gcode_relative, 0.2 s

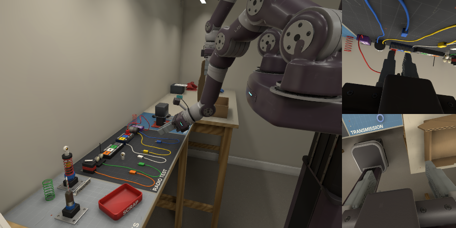R 322 -443 1152, 1 -1 -100, 0 -100 1, 94. L 467 -107 922, 82 9 -56, -11 99 0, 17. Base. Camera 223 664 1281, 24 -91 -33, -96 -27 4

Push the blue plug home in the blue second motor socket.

T2 G91 G1 X0.8 Y1.9 Z-17.4
